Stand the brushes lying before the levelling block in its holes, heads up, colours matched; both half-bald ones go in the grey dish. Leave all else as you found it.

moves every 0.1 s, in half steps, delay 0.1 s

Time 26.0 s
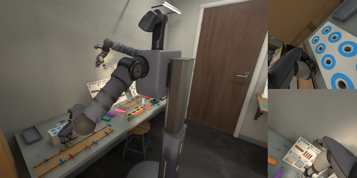C519 R425543521500600500423500564096t515488623i521606624m504606625r487607622l472604602e510517548 L393647406508599494562500578000t515465624i516444626m506456571r490460564l478461557e446581361

L500478500
L501470501
L501464499e488482492
L500468500
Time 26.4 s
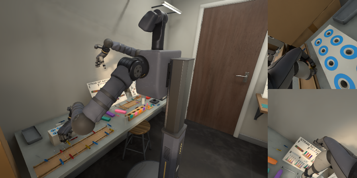C519 R425543521500600500423500564096t515488623i521606624m504606625r487607622l472604602e510517548 L394642406508599494562500578000t515465624i516444626m506456571r490460564l478461557e445578360

L500484500
hold
hold
L502474507504504498500
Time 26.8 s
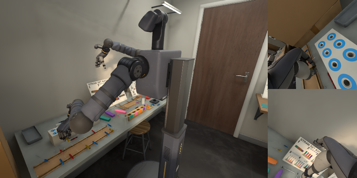C519 R425543521500600500423500564096t515488623i521606624m504606625r487607622l472604602e510517548 L394639406508599494562500578000t515465624i516444626m506456571r490460564l478461557e445577359

L505448515510510498500
L509430531521518495500
L514422543529526492500
L516420551538532492500
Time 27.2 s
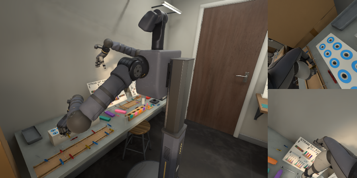C519 R425543521500600500423500564096t515488623i521606624m504606625r487607622l472604602e510517548 L395627411511599504570490571000t515465624i516444626m506456571r490460564l478461557e444571354

L516426553544534492500e502450458
L517434555545532493500
L516438556547532494500
L516444556549532494500
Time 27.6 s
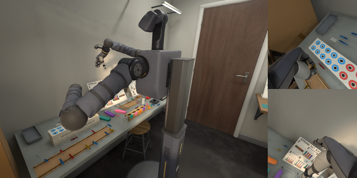C519 R425543521500600500423500564096t515488623i521606624m504606625r487607622l472604602e510517548 L399610425521592534584466542000t515465624i516444626m506456571r490460564l478461557e445563346

L514450558551532496500
L516456559552530497500
L516460559552530500500
L514464558552528503500
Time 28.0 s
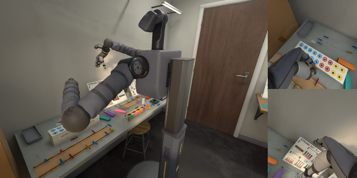C519 R425543521500600500423500564096t515488623i521606624m504606625r487607622l472604602e510517548 L403601437532577556589455511000t515465624i516444626m506456571r490460564l478461557e451566343

L514468558552528503500
L514474558554528504500
L513478556551526507500
L513484556548524507500
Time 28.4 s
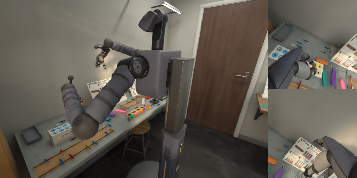C519 R425543521500600500423500564096t515488623i521606624m504606625r487607622l472604602e510517548 L406593450544553573589461475000t515465624i516444626m506456571r490460564l478461557e457576347

L513488556547524509500
L513492556546524510500
L513496556544524512500
L513502553539522512500
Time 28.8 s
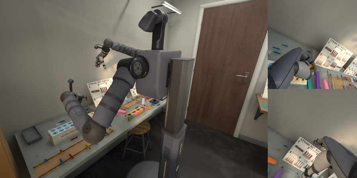C519 R425543521500600500423500564096t515488623i521606624m504606625r487607622l472604602e510517548 L410590462555530578584480449000t515465624i516444626m506456571r490460564l478461557e460589359

L511508546534520510500
L509516534524514509500
L505522521514508505500
L502516510506502503500
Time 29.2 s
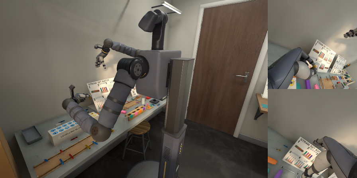C519 R425543521500600500423500564096t515488623i521606624m504606625r487607622l472604602e510517548 L412591471563517576577498436000t515465624i516444626m506456571r490460564l478461557e462597371

hold
hold
hold
L500516500501500499500
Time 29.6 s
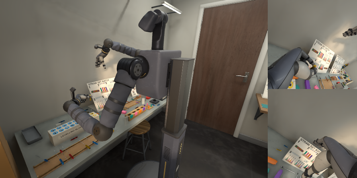C519 R425543521500600500423500564096t515488623i521606624m504606625r487607622l472604602e510517548 L412593472563517576577500436000t515465624i516444626m506456571r490460564l478461557e463597372

L499530499504502496500
L500530500
L500520500
L500514500
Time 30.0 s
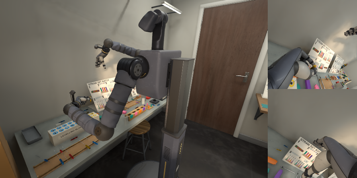C519 R425543521500600500423500564096t515488623i521606624m504606625r487607622l472604602e510517548 L412598472564514575576499435000t515465624i516444626m506456571r490460564l478461557e464599374

L500510500
L500510500
L500512500
L500520500
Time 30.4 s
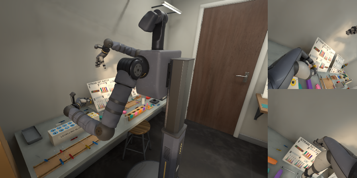C519 R425543521500600500423500564096t515488623i521606624m504606625r487607622l472604602e510517548 L412600472564514575576499435000t515465624i516444626m506456571r490460564l478461557e465599375

L500530500
L500540500
L500542500
L501542501
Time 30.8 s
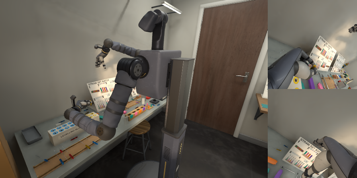C519 R425543521500600500423500564096t515488623i521606624m504606625r487607622l472604602e510517548 L412607472564514575576499435000t515465624i516444626m506456571r490460564l478461557e466601377

L503538500
L501528499
L500516500
L500506500
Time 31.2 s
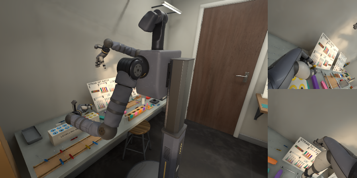C519 R425543521500600500423500564096t515488623i521606624m504606625r487607622l472604602e510517548 L412614472564514575576499435000t515465624i516444626m506456571r490460564l478461557e467602379

hold
hold
hold
Lt500499500i500502499
Lt499500500i500501500
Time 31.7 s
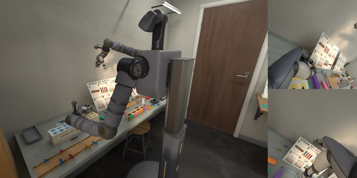C519 R425543521500600500423500564096t515488623i521606624m504606625r487607622l472604602e510517548 L412615472564514575576499435000t515465624i516444626m506456571r490460564l478461557e467602379

Lt500502500i500498500
L500500500t500503500i499497500
Lt500504500i499496500
Lt500502500i499494500m500500501
